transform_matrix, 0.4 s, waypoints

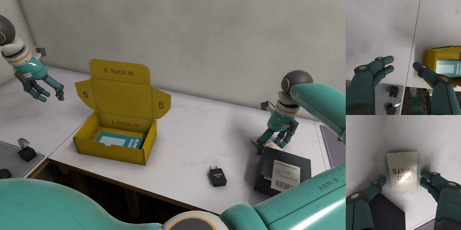R 556 -438 16, 1 -1 -100, 65 -76 1, 73, tips 0 -46 145, 12 45 146, -12 45 146. L 497 271 138, 28 -8 -96, -2 -100 8, 40, tips 0 29 145, 12 -28 147, -12 -28 146. Base. Camera -5 -217 537, 77 15 -62, 20 -98 2
right matrix: 0.763 0.647 0.010 0.556 0.647 -0.763 -0.007 -0.438 0.003 0.012 -1.000 0.016; gripper: 0.073; thumb: 0.000 -0.046 0.145; index: 0.012 0.045 0.146; middle: -0.012 0.045 0.146
left matrix: 0.960 -0.021 0.280 0.497 0.003 -0.996 -0.085 0.271 0.280 0.082 -0.956 0.138; gripper: 0.040; thumb: 0.000 0.029 0.145; index: 0.012 -0.028 0.147; middle: -0.012 -0.028 0.146
base: 0.000 0.000 0.000

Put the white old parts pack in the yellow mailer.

right matrix: 0.762 0.648 0.007 0.557 0.648 -0.762 -0.005 -0.437 0.002 0.008 -1.000 0.016; gripper: 0.038; thumb: 0.000 -0.029 0.145; index: 0.012 0.027 0.146; middle: -0.012 0.026 0.146
left matrix: 0.960 -0.021 0.279 0.498 0.003 -0.996 -0.084 0.270 0.280 0.082 -0.957 0.137; thumb: 0.000 0.029 0.146; index: 0.012 -0.029 0.147
